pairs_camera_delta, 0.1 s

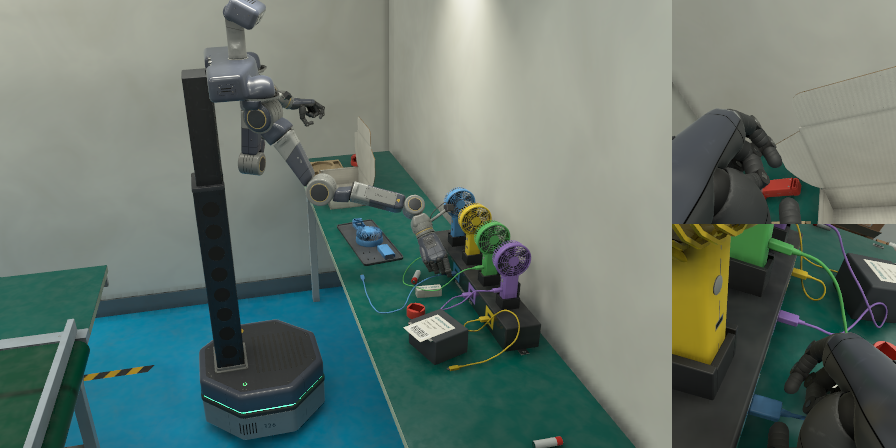R 352 157 1993, 41 83 37, 6 38 -92, 16, tips 16 25 108, 18 67 108, 6 44 64, -10 43 57, -22 41 51. L -77 -421 2632, 49 81 31, -76 58 -30, 17, tips 17 -25 106, 17 -70 108, 6 -44 74, -10 -41 66, -21 -39 60. Base. Camera 1051, -4 -90 -43

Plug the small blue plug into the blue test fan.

R: position x=-16 y=-11 z=-8 rotation rx=+0.0 ry=+0.0 rz=+0.1 grip=+1 thumb thumb_x=+1 thumb_y=+0 thumb_z=-1 index index_x=-1 index_y=+2 index_z=+0 middle middle_x=+0 middle_y=-2 middle_z=+7 ring ring_x=+0 ring_y=-1 ring_z=+6 little little_x=+1 little_y=-1 little_z=+4 | L: position x=+0 y=+0 z=+0 rotation rx=-0.1 ry=+0.0 rz=+0.0 grip=-1 thumb thumb_x=+0 thumb_y=+0 thumb_z=+0 index index_x=+0 index_y=+0 index_z=+0 middle middle_x=+0 middle_y=+0 middle_z=+0 ring ring_x=+0 ring_y=+0 ring_z=-1 little little_x=+0 little_y=+0 little_z=+0 | base forward=+0 left=+0 turn_left=+0.0
